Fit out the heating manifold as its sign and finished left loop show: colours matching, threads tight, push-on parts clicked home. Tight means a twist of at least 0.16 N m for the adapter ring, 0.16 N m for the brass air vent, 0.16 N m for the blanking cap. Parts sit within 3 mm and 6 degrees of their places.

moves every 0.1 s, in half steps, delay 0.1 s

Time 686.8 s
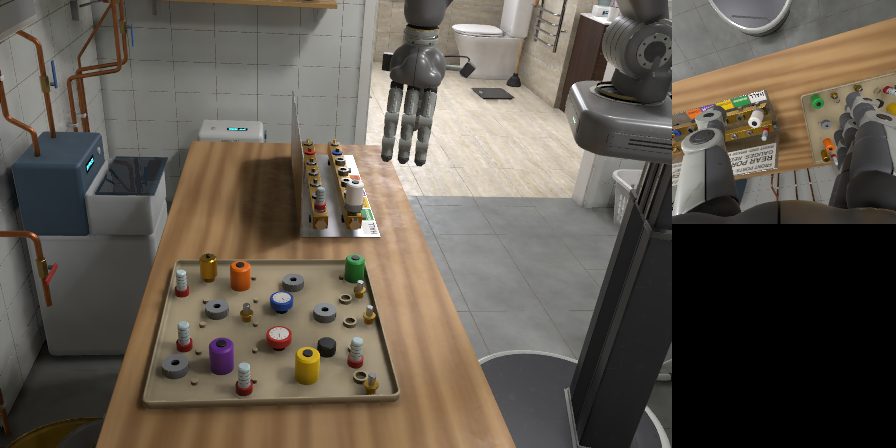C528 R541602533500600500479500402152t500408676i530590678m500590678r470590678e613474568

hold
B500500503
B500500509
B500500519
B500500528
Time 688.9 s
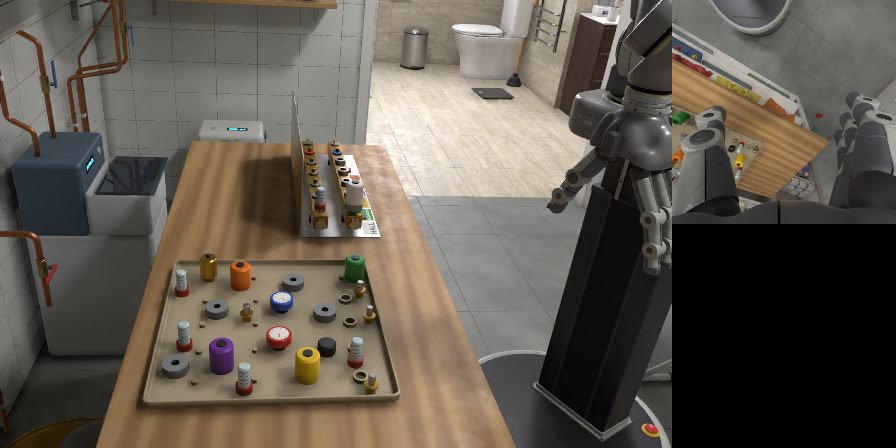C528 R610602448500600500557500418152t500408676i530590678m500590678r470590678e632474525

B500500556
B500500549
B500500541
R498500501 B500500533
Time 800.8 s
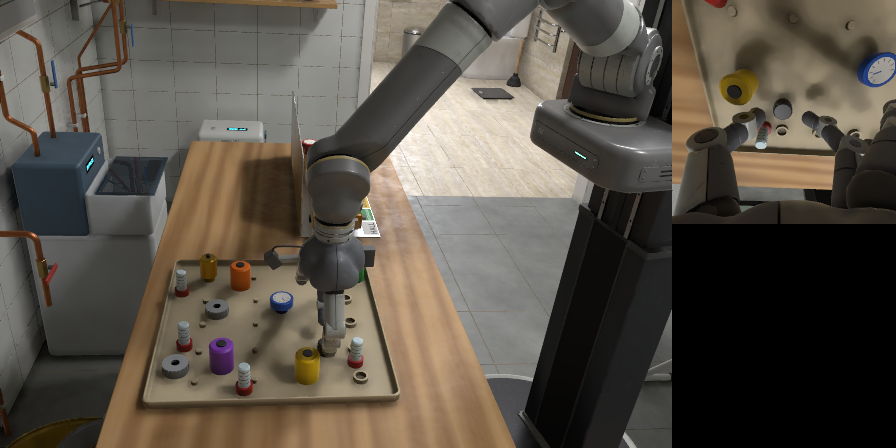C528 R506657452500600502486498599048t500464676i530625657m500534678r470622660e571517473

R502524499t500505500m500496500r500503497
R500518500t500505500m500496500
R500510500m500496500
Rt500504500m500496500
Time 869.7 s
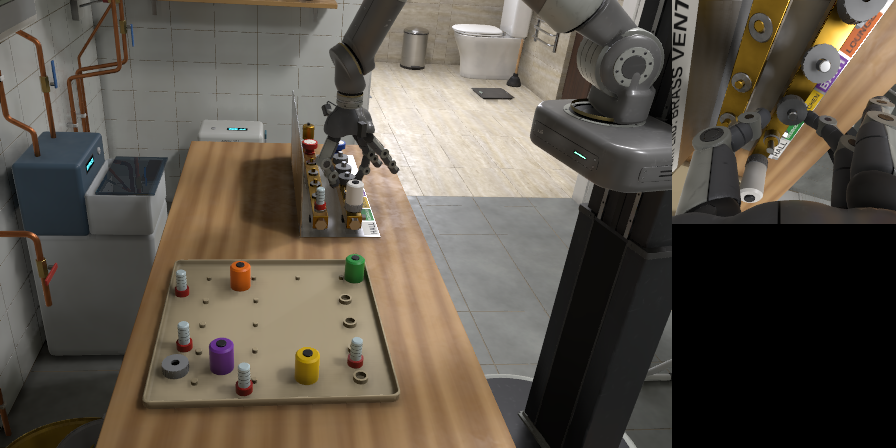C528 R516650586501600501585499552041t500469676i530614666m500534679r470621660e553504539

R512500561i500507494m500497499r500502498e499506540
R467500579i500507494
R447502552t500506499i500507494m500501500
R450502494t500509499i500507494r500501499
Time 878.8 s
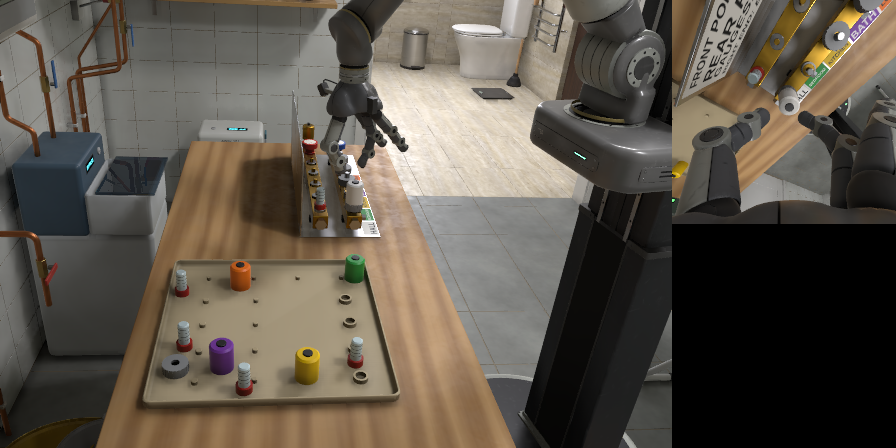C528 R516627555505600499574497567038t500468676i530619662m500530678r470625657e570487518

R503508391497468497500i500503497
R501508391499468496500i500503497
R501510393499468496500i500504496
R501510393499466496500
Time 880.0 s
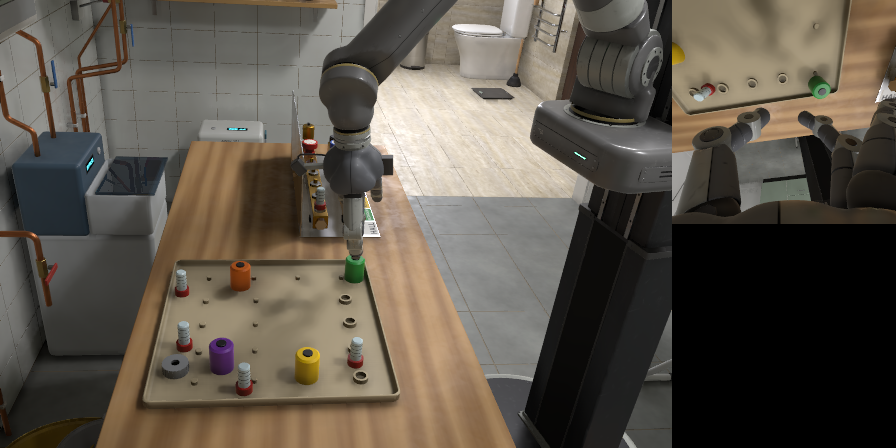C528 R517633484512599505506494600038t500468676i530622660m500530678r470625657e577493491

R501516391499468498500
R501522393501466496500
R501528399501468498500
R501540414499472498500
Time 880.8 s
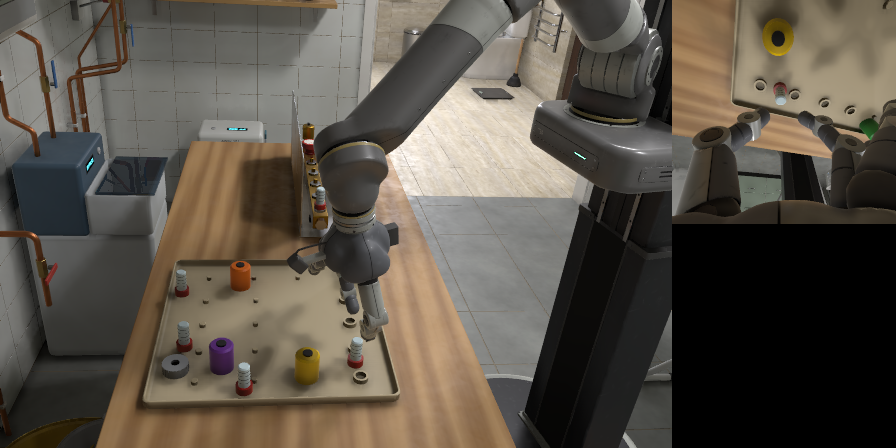C528 R518646445513598512462493592038t500468676i530625657m500530678r470625657e575513472

hold
R499500502500500500500
hold
R500500500
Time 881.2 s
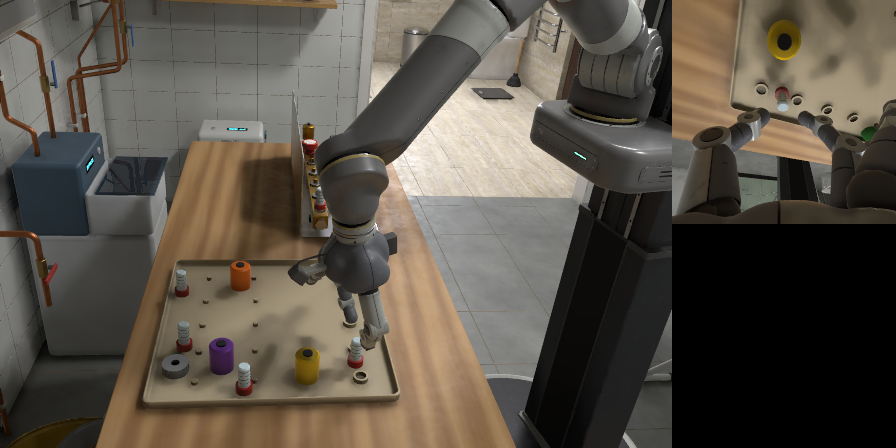C528 R518649445512599512459494591038t500468676i530625657m500530678r470625657e574514472

R500500500t500504500m500497500
R500512500t500505500m500496500
R498526499t500505500m500496500
R498534499t500505500m500496500
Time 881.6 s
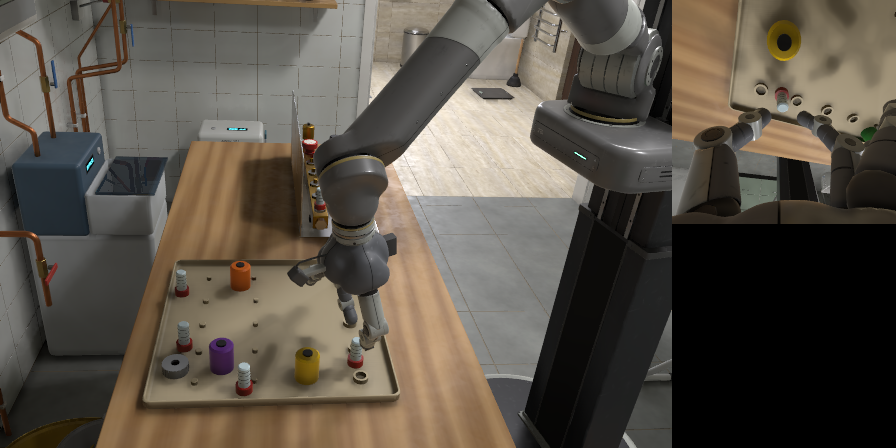C528 R518650445512599512459494591034t500471676i530625657m500528678r470625657e574515472

R498530501t500505500m500496500
R501522502t500505500m500496500
R500514500t500505500m500496500
Rt500505500m500496500
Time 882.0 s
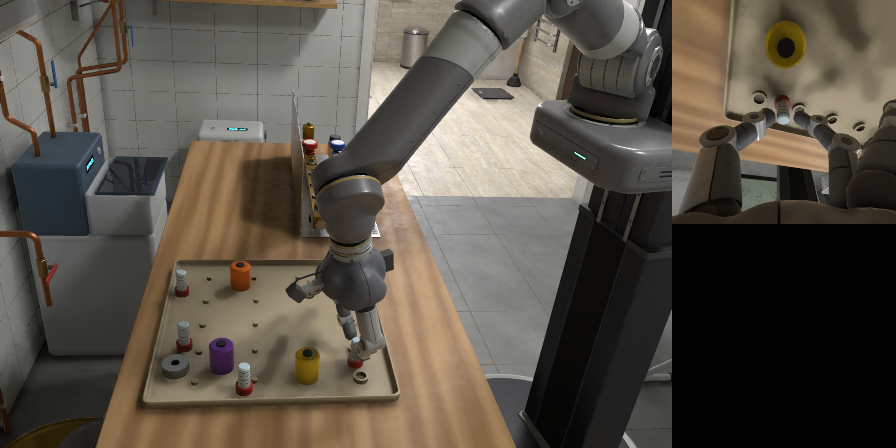C528 R518656445512599512459494591023t500477676i530625657m500523678r470625657e572520470

R500502500t500505500m500496500
Rt500505500m500496500
Rt500501500m500499500
Rt500509496i500497503m500486494r500497503
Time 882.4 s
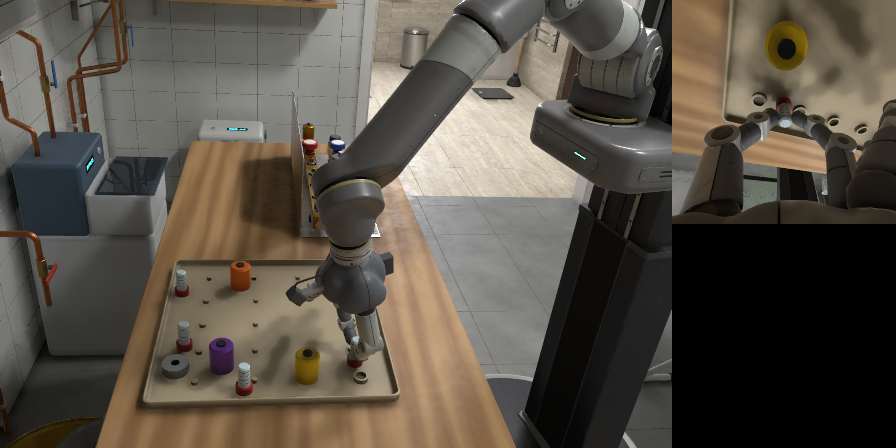C528 R518657445512599512459494591015t500482676i530625657m500520678r470625657e572520470

Rt500518492i500493506m500472487r500493506
Rt500524488i500493506m500464481r500493506
R500498500i500492506r500492506
R500494500t500524488i500492506m500464481r500492506
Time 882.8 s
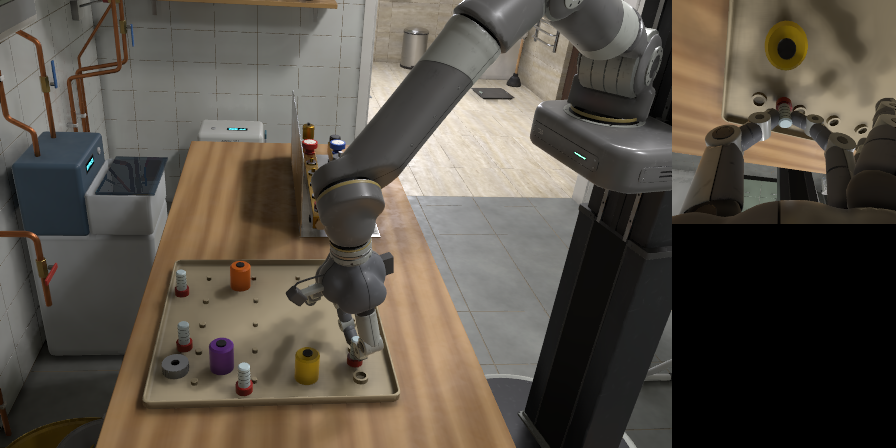C528 R518657445512599512459494591011t500483675i530618662m500518677r470618662e572520470

R500488500t500523489i500492506r500492506
R499480504500498500500i500492505r500492505
R501466518500486500500i500492505r500492505
R505456536500472500500i500492505r500492505
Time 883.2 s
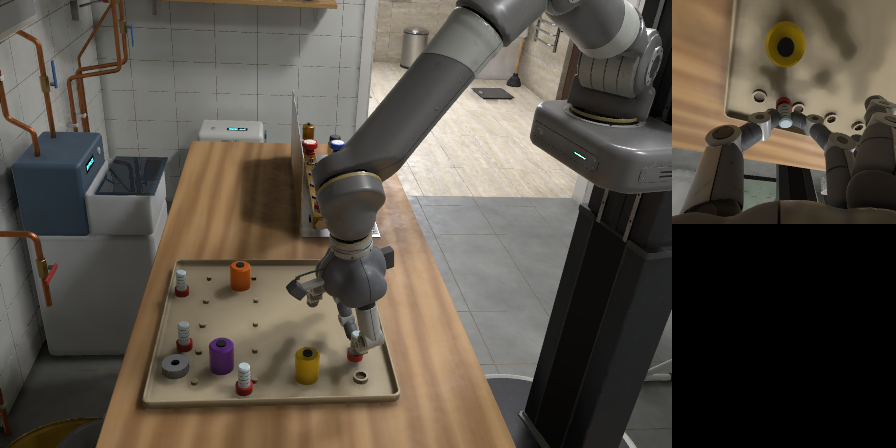C528 R518654445512599512457494590011t500483675i530608670m500517677r470608670e572518471

R508458554500464500500i500492504r500492505
R509466566500464500500
R509472570500464500500
R509476572502462499500i500495502r500499500
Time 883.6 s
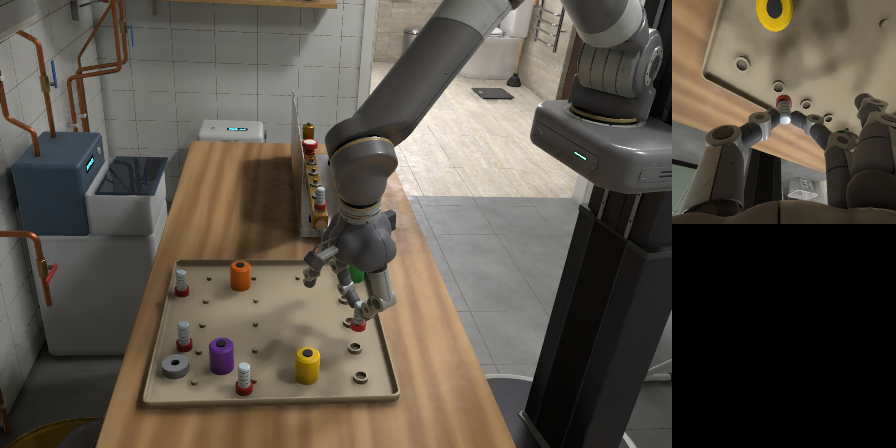C528 R519646458507599514435494576011t500483675i530599674m500518677r470600675e575507477

R509478572502462499500
R509478572502464499500
R508478575502464499500r500498501
R507480573500462500500
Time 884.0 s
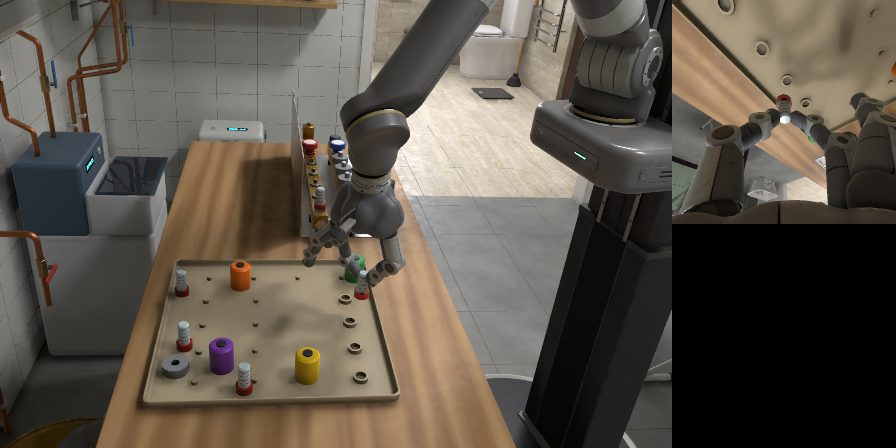C528 R521641474503599516416494554011t500483675i530595676m500518677r470599675e577497486

R507482573500462500500
R508482575502464499500
R510482574501464498500
R509480572501464498500
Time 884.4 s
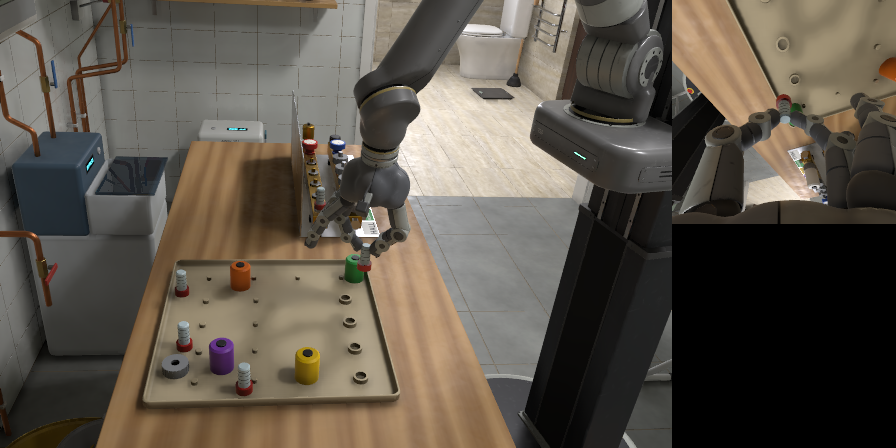C528 R522637490498599516404494528011t500483675i530595676m500518677r470597676e578489496

R507480573502464499500
R508482575500462500500
R510482574500462500500
R510480574502464499500
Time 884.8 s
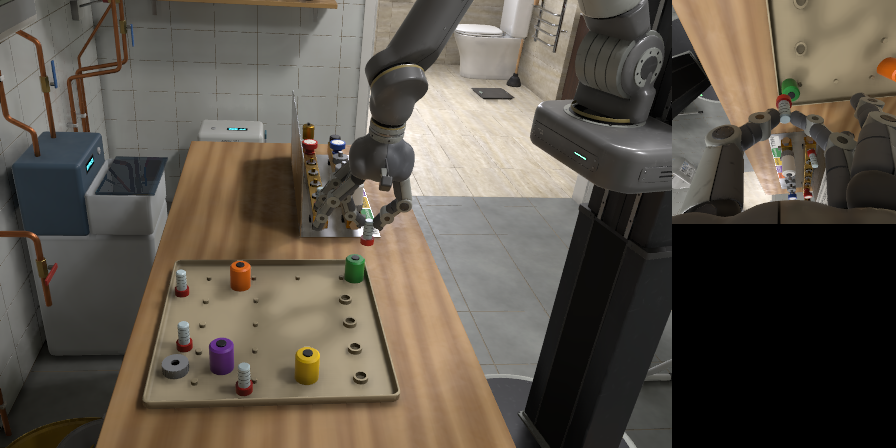C528 R524632506494599515400494499011t500483675i530595676m500518677r470597676e581482507

R508482575502464499500
R506482575500464500500
R504484576500464500500
R502484577502464499500
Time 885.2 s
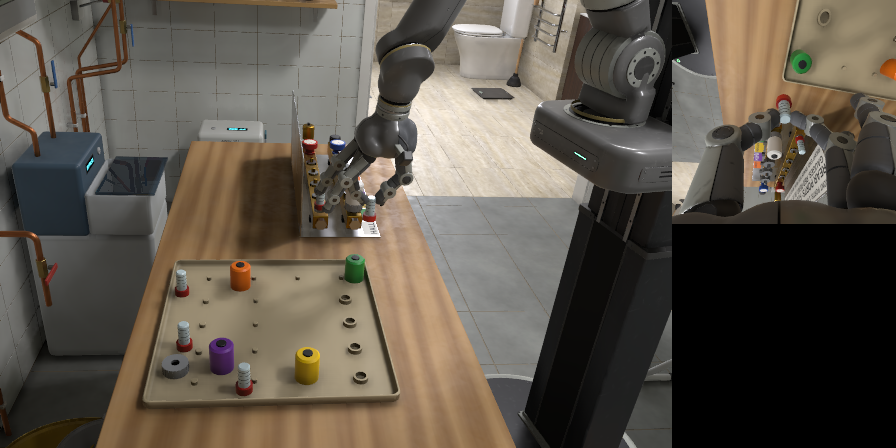C528 R526628523489599513404494471011t500483675i530595676m500517677r470597676e585477519

R500486575502464499500
R497488574500462500500
R494490577500462500500
R490490578500464500500
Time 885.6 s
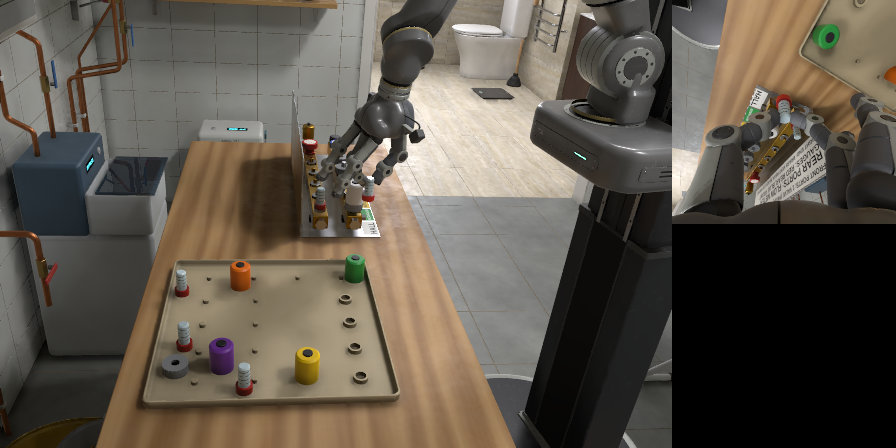C528 R525626539486599510417494445011t500483675i530595676m500517677r470597676e588474532

R487492575500464500500
R485494574500462500500
R481496575500462500500
R477496576500462500500
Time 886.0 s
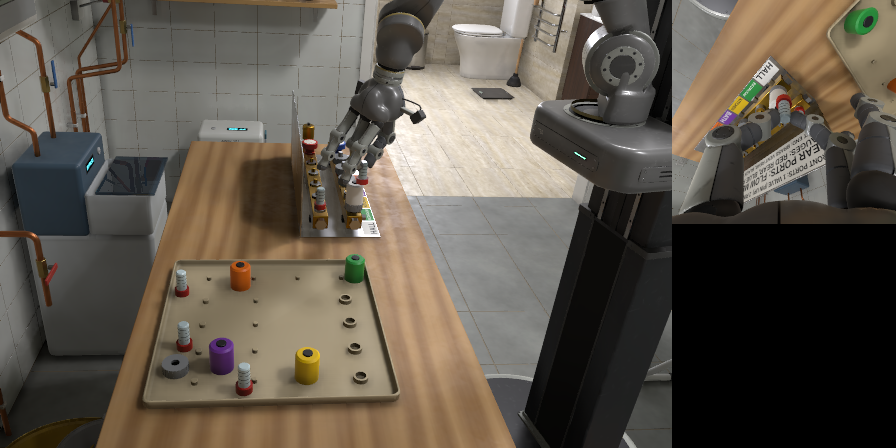C528 R522624556484599506435494424011t500483675i530595676m500517677r470597676e589474546

R474500575500462500500
R471502571500464500500
R469504570500464500500
R464506569501462502500
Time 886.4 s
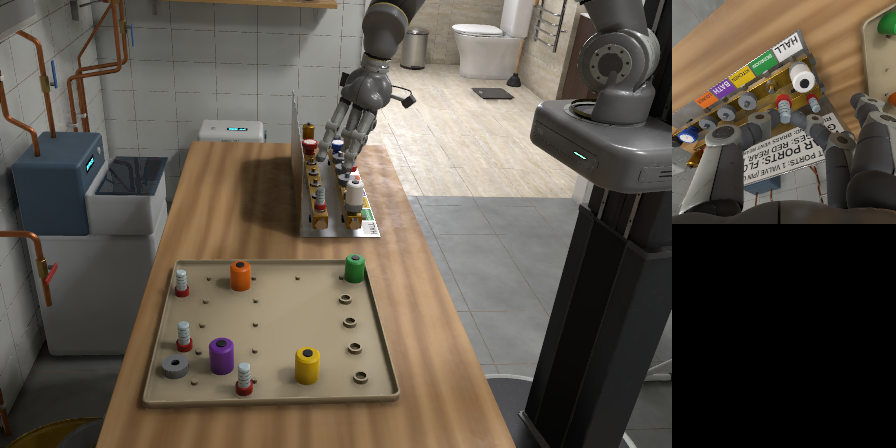C528 R516624572483599501459494409011t500483675i530595676m500517677r470597676e589478561

R462508568501462502500
R463510565500462500500
R463512565500462500500
R461514566501464502500
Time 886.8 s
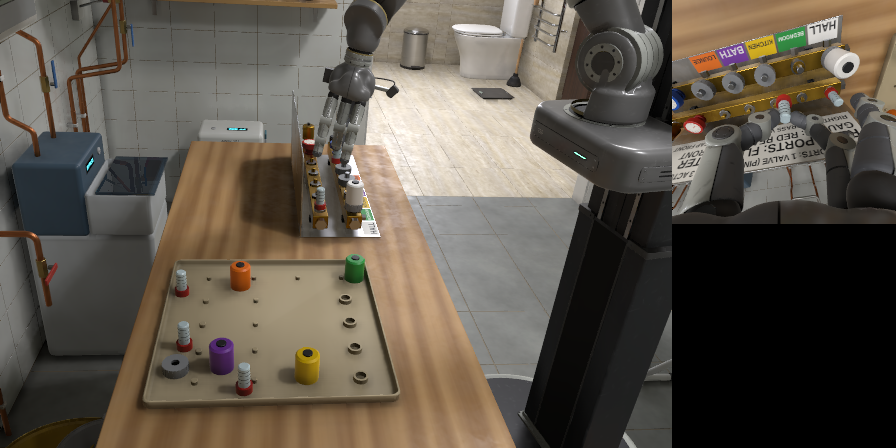C528 R508626587484599496488494401011t500483675i530595676m500517677r470597676e587485576

R461518566501464502500
R463524563501464502500
R465534558501466502500
R469540549502472501500
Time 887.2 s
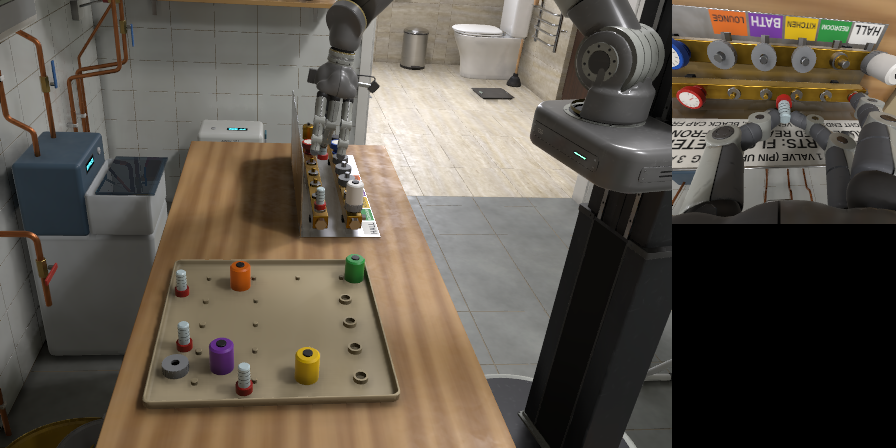C528 R499631601485598491515493401011t500483675i530595676m500517677r470597676e584497590

R478540532502484499500
R488534514
R495518506
R501504502501502502500
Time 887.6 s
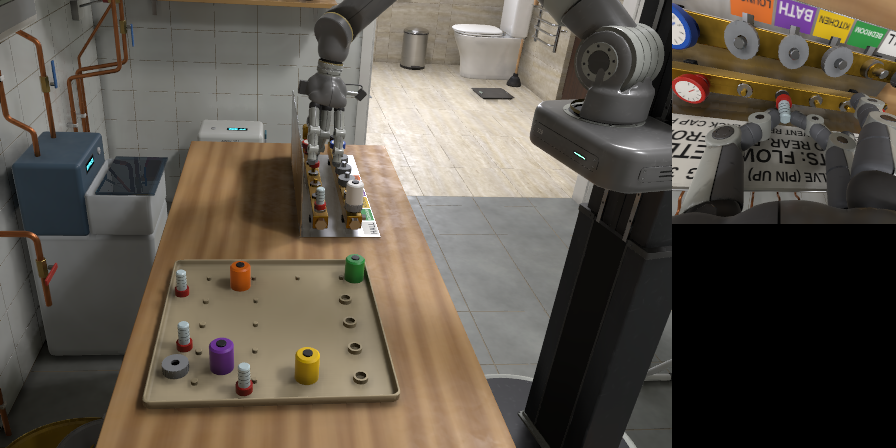C528 R495639607487599490526493404011t500483675i530595676m500517677r470597676e580508597

hold
hold
hold
R499502498
R498502499
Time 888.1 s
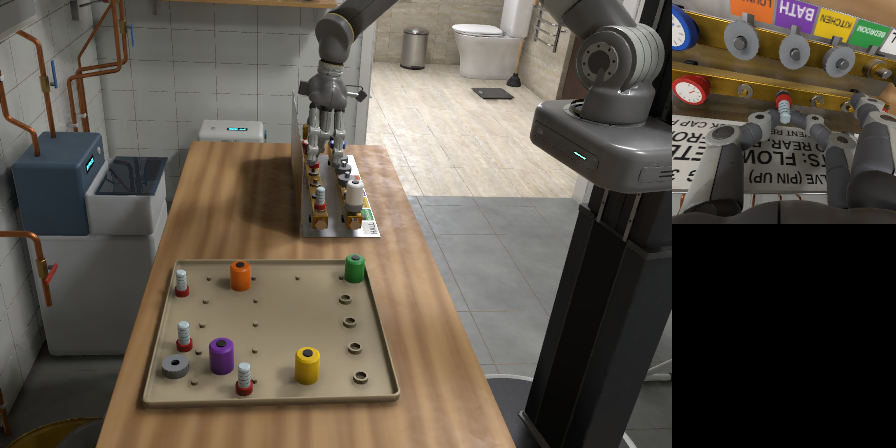C528 R495639607486598490525494403011t500483675i530595676m500517677r470597676e580508597

R498506501
R500510500
R500510500
hold
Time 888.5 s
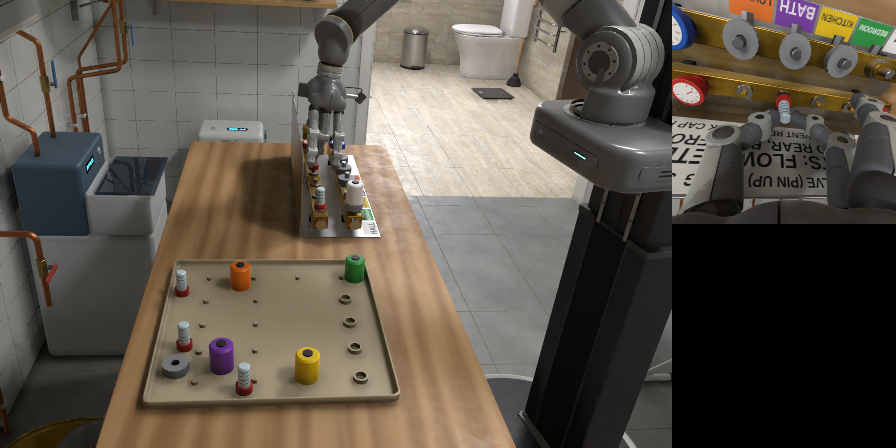C528 R495640607486598490525494403011t500483675i530595676m500517677r470597676e579509597

hold
R500512500
R500526500t500526487m500461478r500499500
R500528500m500460478
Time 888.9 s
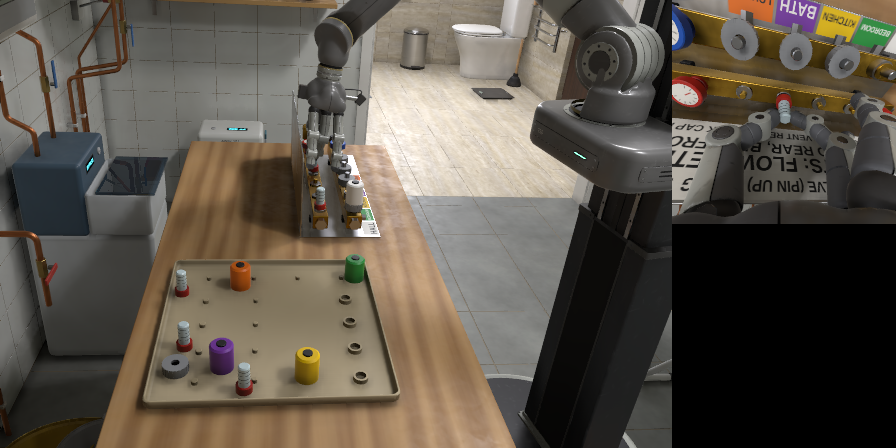C528 R495642607486599490525494403011t500483675i530595676m500517677r470597676e578510598

R501532498t500526487r500499500
R501532498r500499500
hold
R501520498
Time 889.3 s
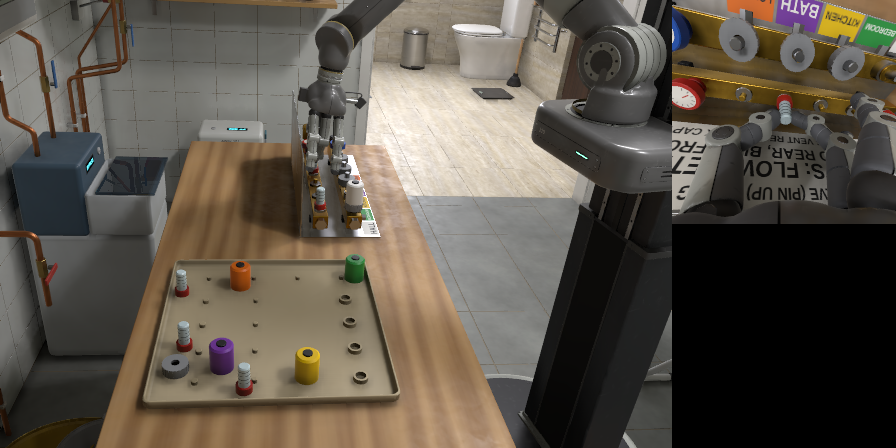C528 R495643607485598490525494403010t500485674i530595676m500518676r470595676e578511598

R501510498
R499502498
R499496498
hold
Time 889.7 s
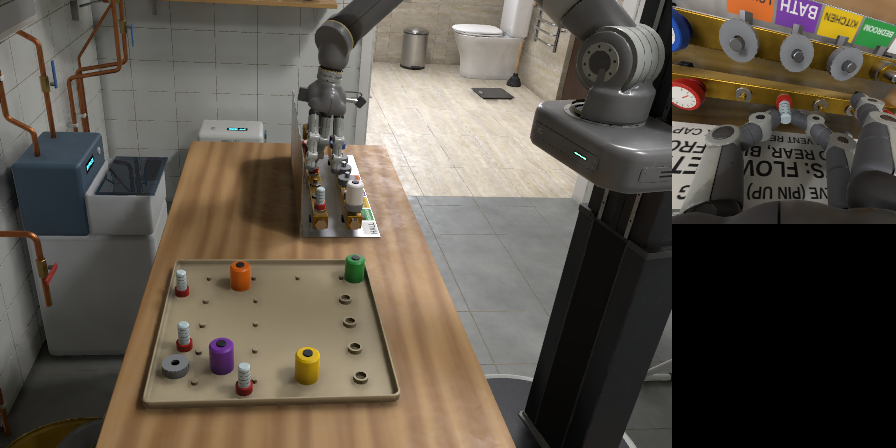C528 R495642607486598490525494403011t500484674i530595676m500518677r470595676e578510598

hold
R499496498t500520491m500469485
Rt500507497m500489496
R499496498t500499500m500501500
Rt500498500m500502500
Rt500498500m500503500
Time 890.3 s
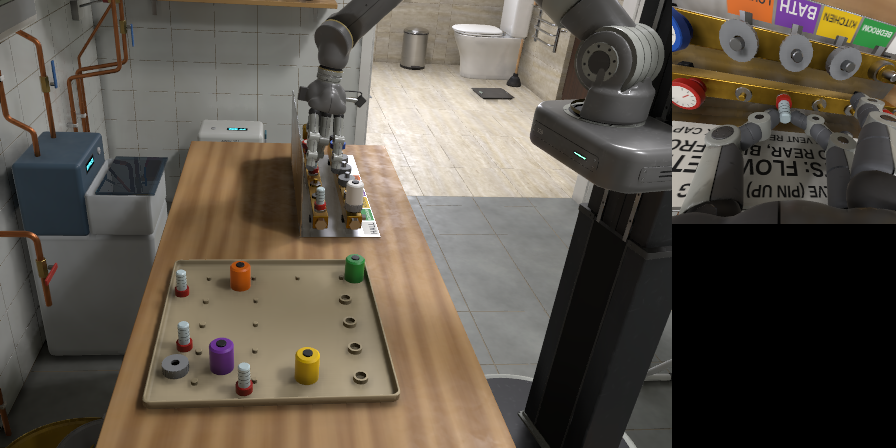C528 R495642607486599490525494403013t500482675i530595676m500519677r470595676e578510598

R500498500t500498499
R500498500t500498499m500503500
R500492500t500488500i500514493m500508500r500514493
R501482498i500520489r500520489
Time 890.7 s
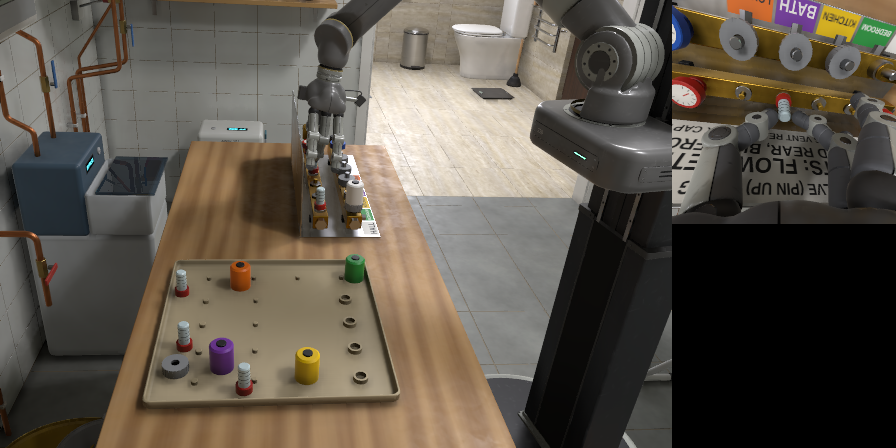C528 R495642607486598490525494403019t500480675i530595676m500522677r470595676e578509597

R504470480500498500500t500491501i500520488m500506501r500520488
R508464456i500515489r500516489
R512468430i500511492r500511491
R518476407501498502500i500507494
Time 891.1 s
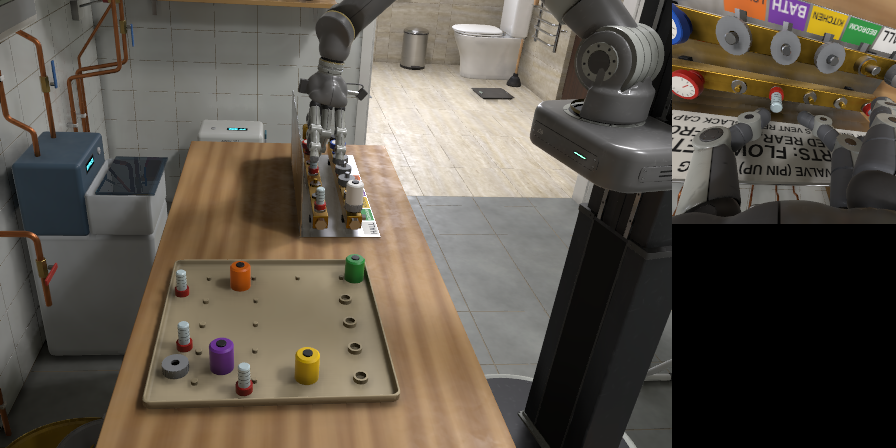C528 R496636602486598490526494404037t500469676i530617663m500529678r470617663e580504595

R520482398t500499500r500504497
R521486398i500501499
R521490398498498501500i500504496
R520492398
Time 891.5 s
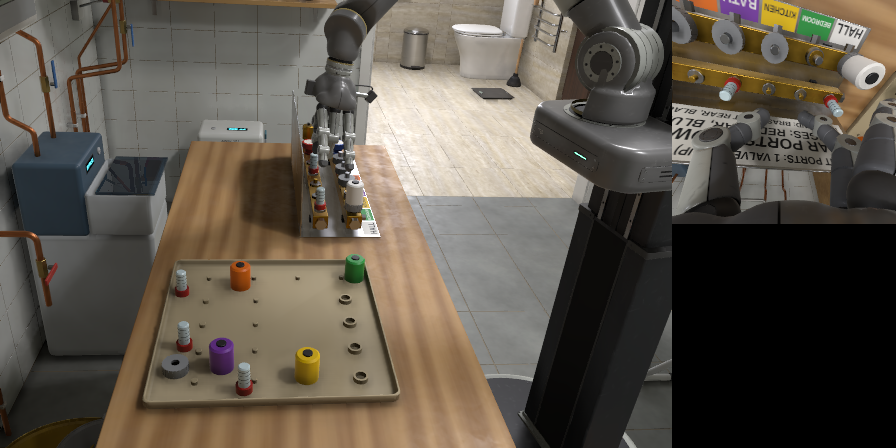C528 R500631581484598491527495404038t500468676i530621660m500530678r470624657e581494584

R518492399i500504496
R515492395i500504496
R508494395499498502500
R500496396
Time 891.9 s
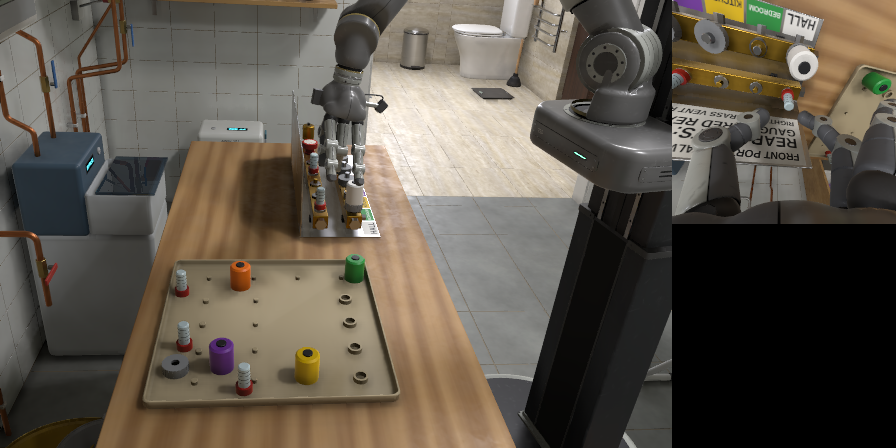C528 R504630558484598490527495404038t500468676i530622659m500530678r470625657e580488573

R494496395
R487498395498498501500
R478500398
R472502400
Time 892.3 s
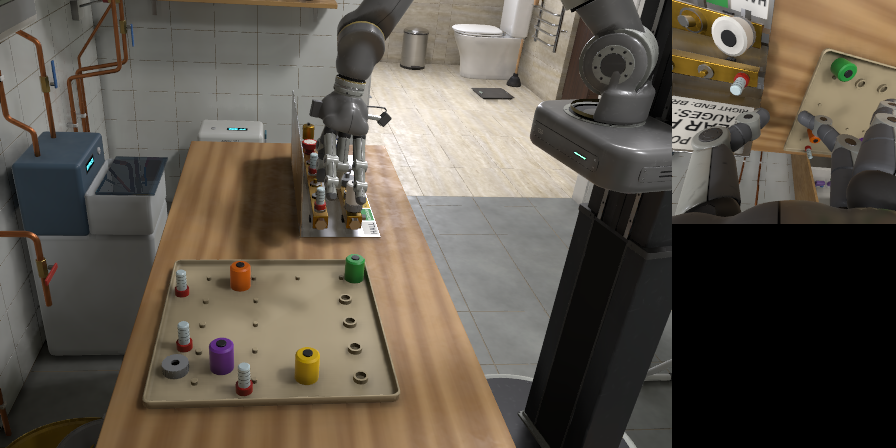C528 R503629535483598489528494404038t500468676i530622659m500530678r470625657e576486560

R464504402498498501500
R459506404499498502500
R453506407
R450506409501498502500
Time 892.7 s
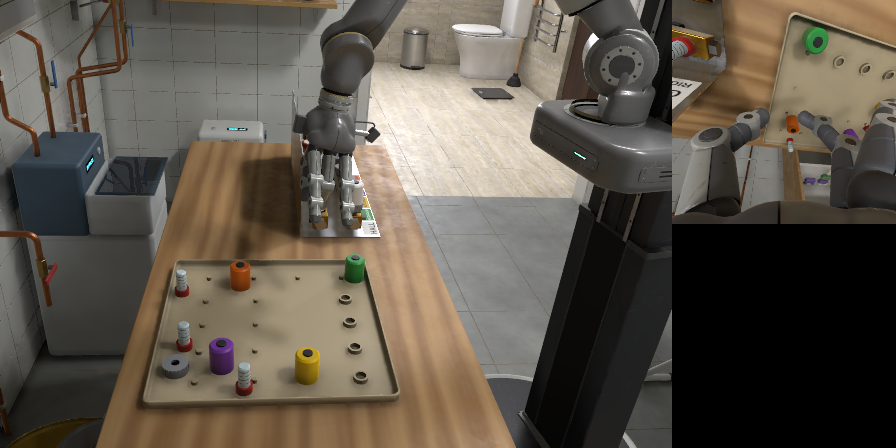C528 R495630513482598488529494405038t500468676i530622659m500530678r470625657e568489549

R444506412
R441508413499498502500
R437508416
R436510419499498502500
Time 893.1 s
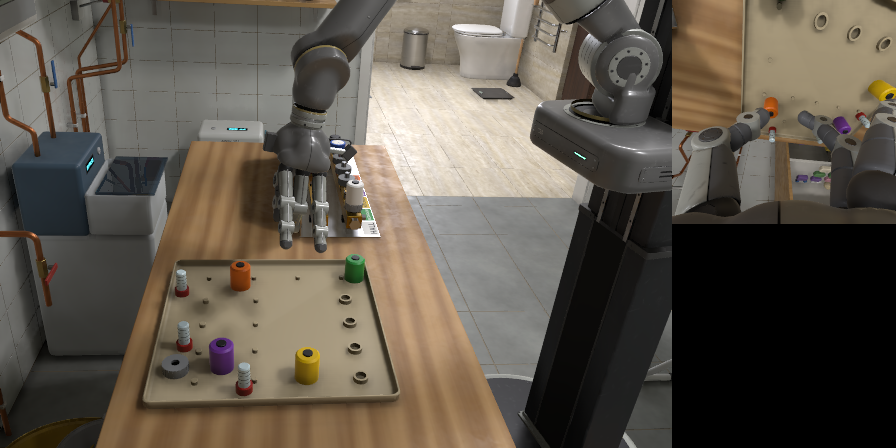C528 R483631493482598488530494405038t500468676i530622659m500530678r470625657e559497537

R436512419
R436514419
R436516419499498504500
R436520419
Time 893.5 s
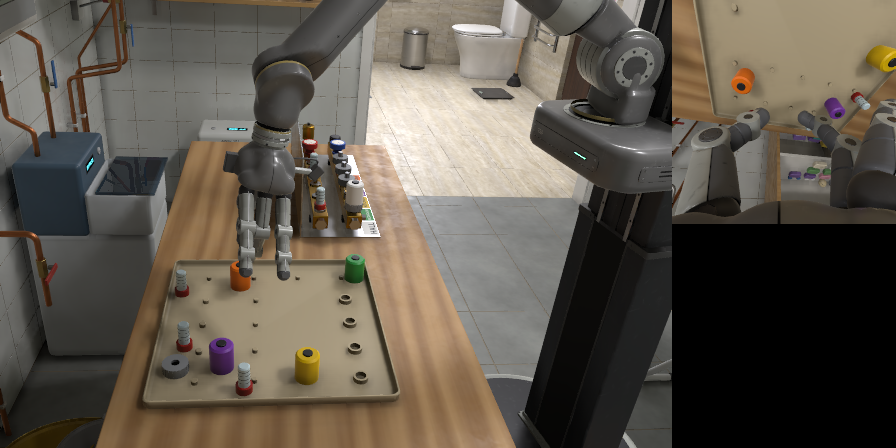C528 R469634475482598488531494405038t500468676i530622659m500530678r470625657e550509526

R437524421
R440530424
R449538434499498504500
R459544448
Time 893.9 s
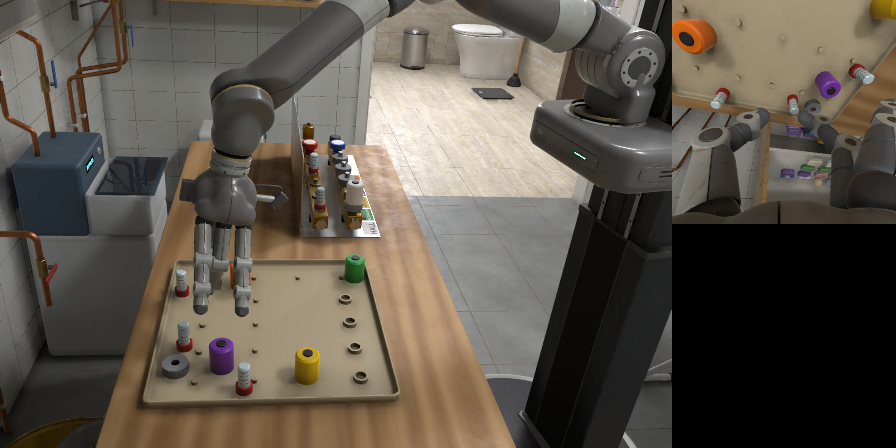C528 R455639458481597488532494405038t500468676i530622659m500530678r470625657e544527513

R474540470
R486534488
R495518497
hold
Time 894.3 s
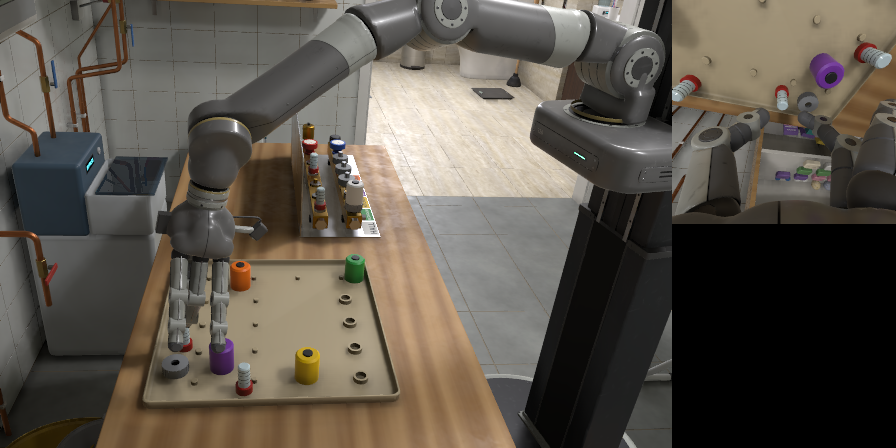C528 R449648450480597487533495406038t500468676i530622659m500530678r470625657e541542506

hold
R498498501498500501500
R498500501
R500502500t500504500i500503497m500495500
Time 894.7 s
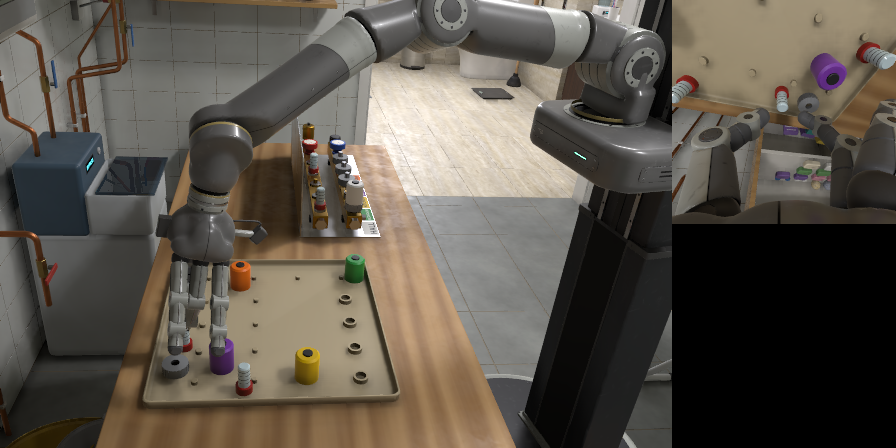C528 R449649450479597487533494406038t500468676i530622659m500530678r470625657e541542506

R500514500t500505500
R498526501m500495500
R496534501t500504500m500495500
R498532501t500504500m500495500
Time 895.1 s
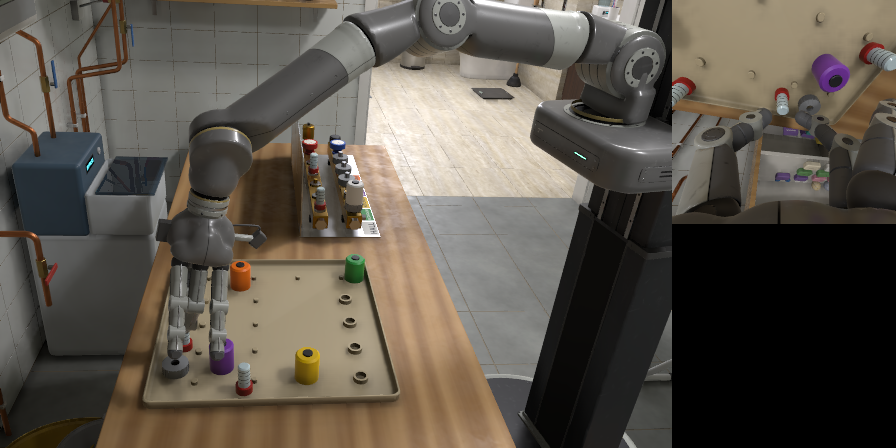C528 R449652450479597486533494406030t500472676i530621660m500525678r470625657e541545506

R500522500t500504500m500495500
R500514500t500504500m500495500
R500506500t500504500m500495500
Rt500504500m500495500
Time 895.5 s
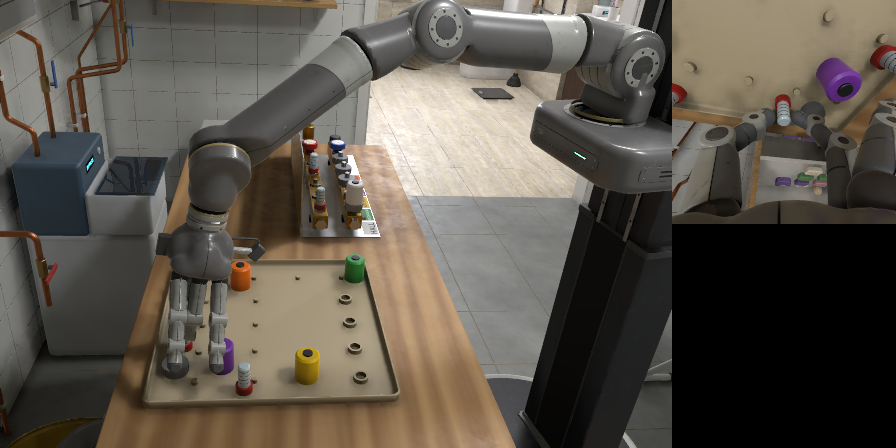C528 R449657450479597486533494406020t500476676i530621660m500519678r470625657e540549505

Rt500504500m500494500
Rt500503499i500503497m500493497
Rt500513495i500500499m500479490r500496504
Rt500522490i500497503m500467482r500493506
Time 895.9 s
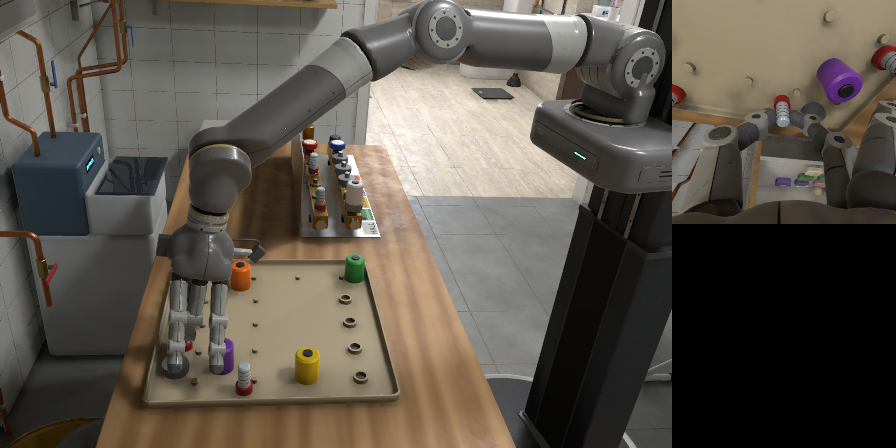C528 R449657450479597486533494406014t500478676i530621661m500515678r470624657e540549505

Rt500524489i500494505m500465480r500493506
R500490500t500525489i500494505m500464480r500492506
R502478501t500524489i500493505r500492506
R508462514i500494504r500492506
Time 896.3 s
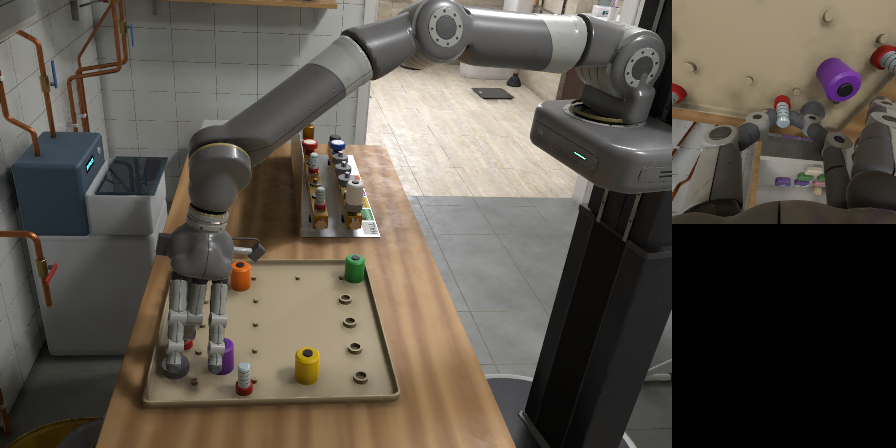C528 R449656450479597486533494406011t500480675i530613667m500514677r470615665e541548505

R518450532i500496503r500492505
R533448555i500495503r500493505
R547454574e515400564
R554460584i500498501r500496502e519406571
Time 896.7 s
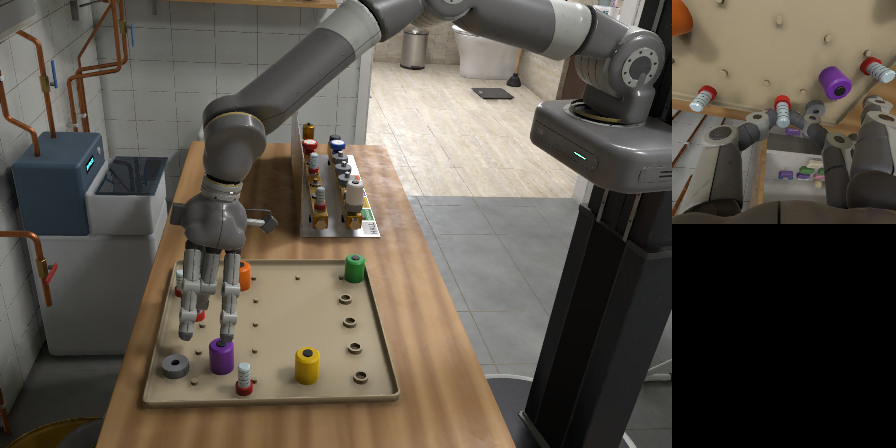C528 R454646459478597486533494406011t500480675i530607671m500514677r470607671e542533512

R555464586i500497501r500501499e526414567
R555466586e530424564
R556468588i500496502r500498501
R556470590i500494503
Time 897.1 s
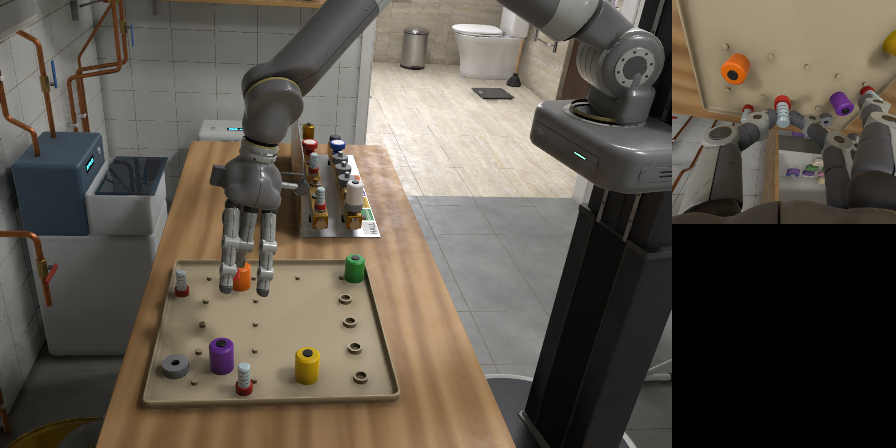C528 R466638477478597486533494406011t500480675i530603673m500514677r470606671e548514527

R556470588
R556470588i500496502r500497501
R554470588i500497501
R553468586i500497501r500497501
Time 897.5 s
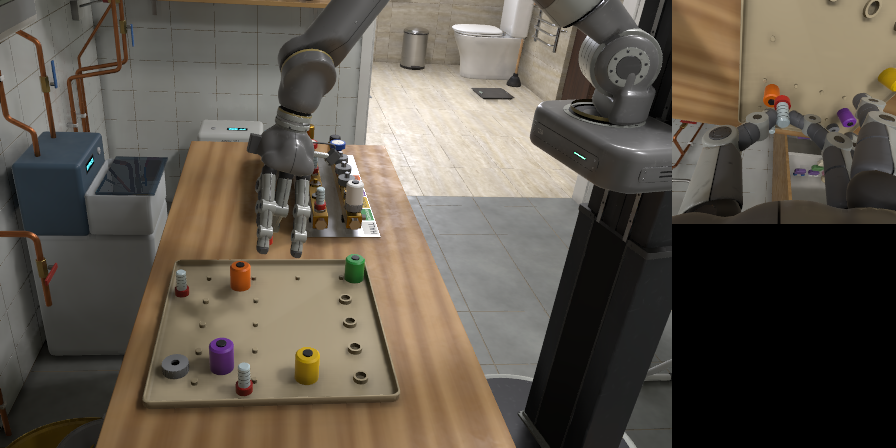C528 R478631497478597486533494406011t500480675i530597675m500514677r470601674e557500540

R554470588r500496502
R554470588r500495502
R554470588
R550472589
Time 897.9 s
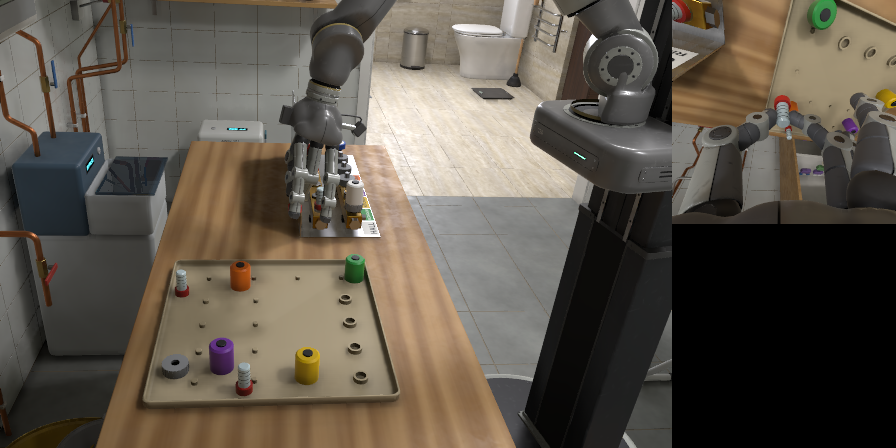C528 R490625516478597486533494406011t500480675i530595676m500514677r470596676e568489552

R547474593
R539476597
R532478601
R525480603
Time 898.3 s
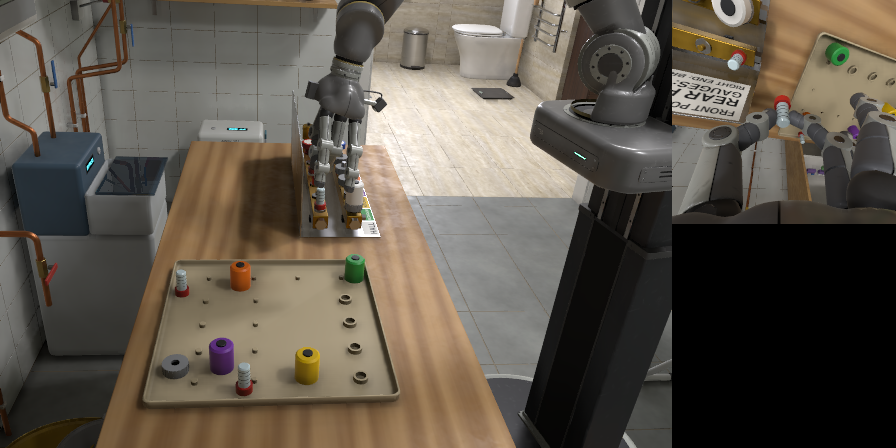C528 R500619537478597486533494406011t500480675i530595676m500514677r470595676e581483563

R519484605
R511486605
R505490607
R497494607
